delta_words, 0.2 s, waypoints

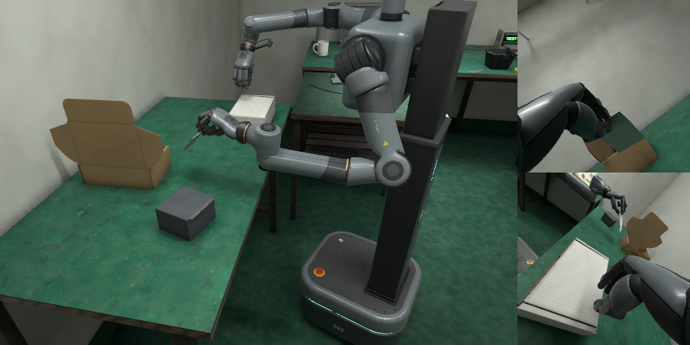R -63 515 1526, 0 100 -2, -36 -2 -93, 21, tips 17 28 124, 25 65 125, 6 65 125, -14 65 121. L -178 480 1007, -77 55 34, 50 84 -22, 0, tips 17 -38 123, 24 -51 125, 6 -52 124, -13 -42 58. Base. Camera 662, -1 54 84, 100 2 0

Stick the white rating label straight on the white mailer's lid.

R right 1 away 1 close 1t500501500i500500500m500500500r500500500 L left 9 up 1 away 53 ccw 1t500495499i499503499m500502500r500500500
